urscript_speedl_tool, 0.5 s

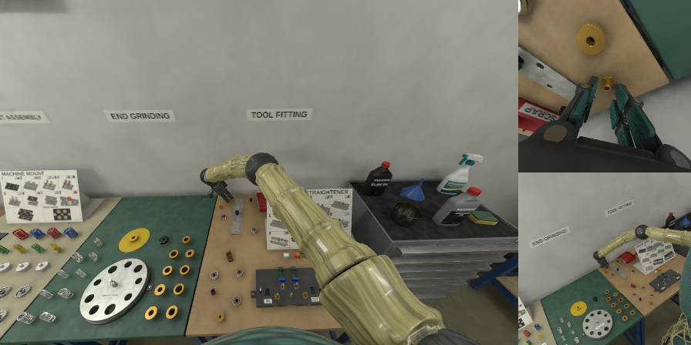R -202 785 823, 36 91 23, -53 0 85, 31. Base. Head -17 36. Camera 1698, 0 58 81, 100 0 0

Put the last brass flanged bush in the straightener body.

speedl(in_tool([0.000, 0.001, 0.001, 0.01, -0.01, 0.00]), a=5)
rq_move(255)
set_base([0.000, 0.000, 0.000])
set_head([0.00, 0.00])
